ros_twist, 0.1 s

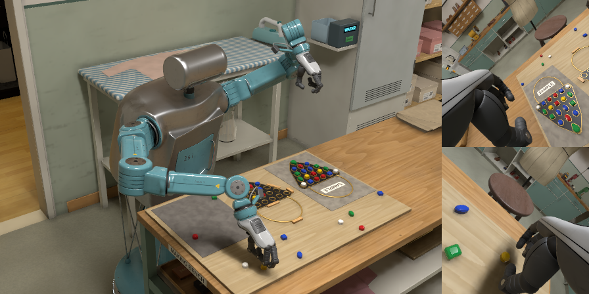R 678 -312 854, 0 1 -100, 96 -30 0, 20, tips 17 22 106, 17 72 108, 6 44 74. L 451 291 1115, 0 0 -100, -98 19 -1, 21, tips 16 -22 107, 17 -72 108, 6 -44 74. Base. Camera 1322 -1333 1842, -54 70 -46, 79 62 1

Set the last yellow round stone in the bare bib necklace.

right_twist: {linear: {x: 0.003, y: -0.006, z: -0.004}, angular: {x: 0.00, y: 0.00, z: 0.00}}
right_gripper: {position: 0.021}
right_thumb: {thumb_x: 0.000, thumb_y: 0.000, thumb_z: 0.000}
right_index: {index_x: 0.000, index_y: 0.000, index_z: 0.000}
right_middle: {middle_x: 0.000, middle_y: 0.000, middle_z: 0.000}
left_twist: {linear: {x: 0.000, y: 0.000, z: 0.000}, angular: {x: 0.00, y: 0.00, z: 0.00}}
left_gripper: {position: 0.021}
left_thumb: {thumb_x: 0.000, thumb_y: 0.000, thumb_z: 0.000}
left_index: {index_x: 0.000, index_y: 0.000, index_z: 0.000}
left_middle: {middle_x: 0.000, middle_y: 0.000, middle_z: 0.000}
cmd_vel: {linear: {x: 0.000, y: 0.000}, angular: {z: 0.00}}
